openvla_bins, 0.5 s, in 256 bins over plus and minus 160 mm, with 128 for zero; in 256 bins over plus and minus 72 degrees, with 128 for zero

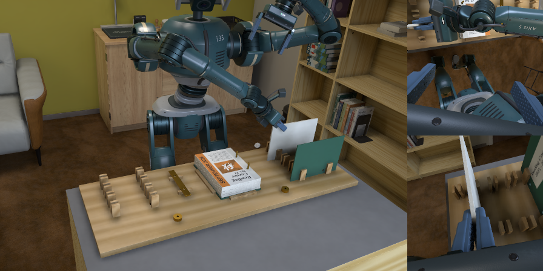R 289 -31 1407, 63 47 62, 43 46 -78, 6. L 217 -318 1321, -41 89 22, -89 -34 -29, 110. Base. Camera 1609, 6 -88 -48

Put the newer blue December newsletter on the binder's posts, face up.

108 109 106 130 130 123 1 128 128 128 128 128 128 255 128 128 128
